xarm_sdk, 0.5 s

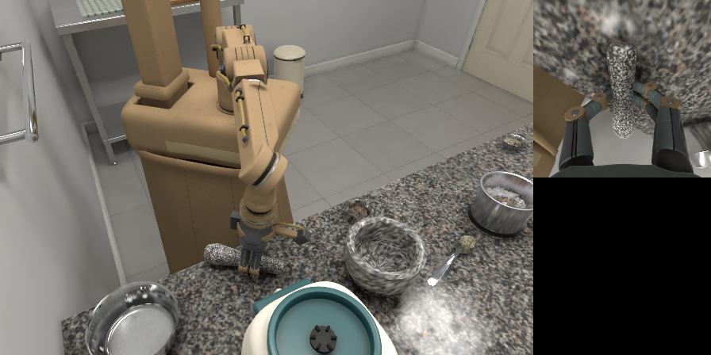R 225 -390 19, -10 -1 -99, 9 -100 0, 20, tips 0 -17 121, 10 18 123, -10 18 122. Camera 374 -760 574, -23 71 -66, 96 30 -2
arm.set_servo_cartesian([224.9, -389.9, 19.0, -179.8, 6.0, 5.5])
arm.set_gripper_position(160)
arm.move_thumb(0.0, -16.6, 121.3)
arm.move_index(9.7, 17.9, 122.6)
arm.move_middle(-9.7, 17.7, 122.5)

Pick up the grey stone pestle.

arm.set_servo_cartesian([221.2, -393.0, 31.9, -179.6, 7.3, 11.9])
arm.set_gripper_position(42)
arm.move_thumb(0.0, 9.4, 107.3)
arm.move_index(9.7, -4.0, 113.6)
arm.move_middle(-9.7, -4.3, 113.5)
